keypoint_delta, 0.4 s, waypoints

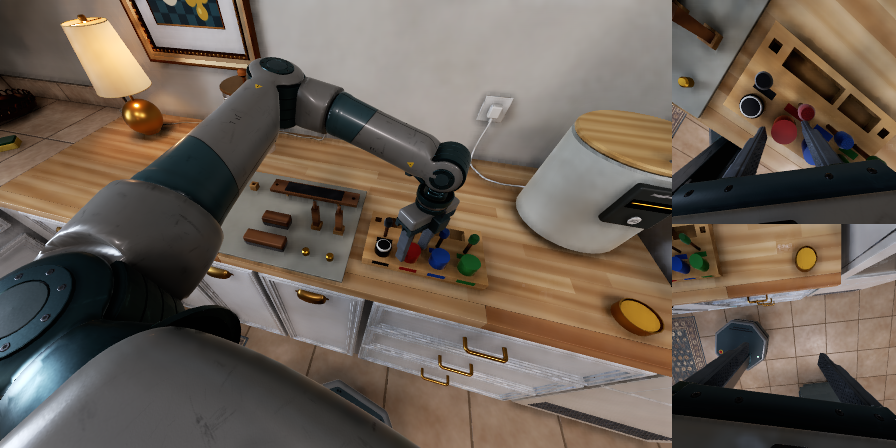R 524 281 -16, 0 100 0, 87 0 -50, 128. L 194 527 356, 0 100 0, 87 0 50, 64. Base. Head 30 50. Camera 1507, 0 77 64, 100 0 0

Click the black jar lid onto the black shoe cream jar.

R500500500500500500500500500 L497448500 B500500500
